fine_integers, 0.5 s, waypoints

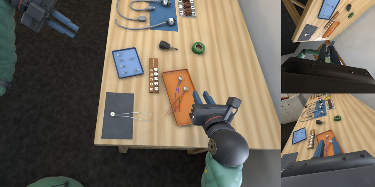R 892 -60 136, 58 67 -46, 76 -65 1, 26. L 670 336 238, 48 -69 -54, 74 -1 67, 14. Camera 546 -77 643, 33 27 -90, 75 -65 9
89151,-5953,13617,-21467,-9931,-13142,2576,67006,33559,23794,17328,12650,-242,1440

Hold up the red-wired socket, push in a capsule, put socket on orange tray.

89102,-6068,13863,-21476,-9945,-13130,2576,67024,33565,23783,17338,12637,-253,1440
